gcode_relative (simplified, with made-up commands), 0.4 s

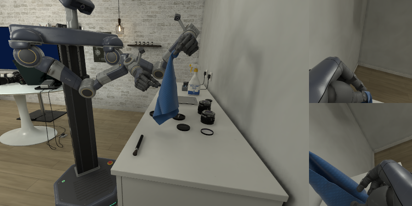R 511 235 212, 77 48 -41, 53 -85 0, 10, tips 15 29 124, 15 64 126, 6 44 74, -10 40 67, -21 39 60. L 577 273 351, -2 -76 -65, -96 21 -21, 0, tips 15 -41 126, 17 -54 126, 7 -45 63, -10 -42 56, -22 -42 51. Camera 1041 -164 346, -77 56 -31, 58 81 3

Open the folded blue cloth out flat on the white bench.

T1 G91 G1 X17.2 Y18.0 Z-2.0 A0.0 B0.0 C0.0 S10.1
T2 G91 G1 X0.2 Y0.3 Z-0.1
